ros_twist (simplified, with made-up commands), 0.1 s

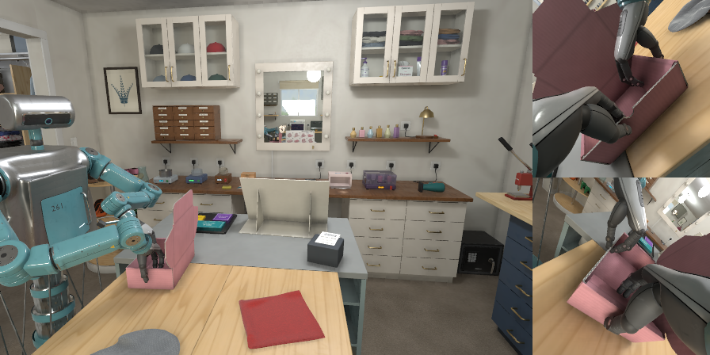R 506 -110 45, 0 1 -100, 5 100 1, 50, tips 15 15 124, 21 78 125, 4 81 125. L 426 4 57, 7 0 -100, -100 4 -7, 0, tips 16 -41 124, 19 -53 124, 6 -52 125. Base. Camera 1005 -979 585, -12 97 -22, 99 12 -1

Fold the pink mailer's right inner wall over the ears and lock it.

right_twist: {linear: {x: 0.002, y: -0.011, z: -0.022}, angular: {x: -0.13, y: -0.01, z: 0.00}}
right_gripper: {position: 0.034}
right_thumb: {thumb_x: 0.005, thumb_y: 0.019, thumb_z: -0.005}
right_index: {index_x: 0.000, index_y: -0.019, index_z: -0.005}
right_middle: {middle_x: 0.000, middle_y: -0.015, middle_z: -0.005}
left_twist: {linear: {x: 0.000, y: 0.000, z: 0.000}, angular: {x: 0.00, y: 0.00, z: 0.00}}
left_gripper: {position: 0.000}
left_thumb: {thumb_x: 0.000, thumb_y: 0.000, thumb_z: 0.000}
left_index: {index_x: -0.006, index_y: 0.014, index_z: -0.006}
left_middle: {middle_x: 0.000, middle_y: 0.000, middle_z: 0.000}
cmd_vel: {linear: {x: 0.000, y: 0.000}, angular: {z: 0.00}}
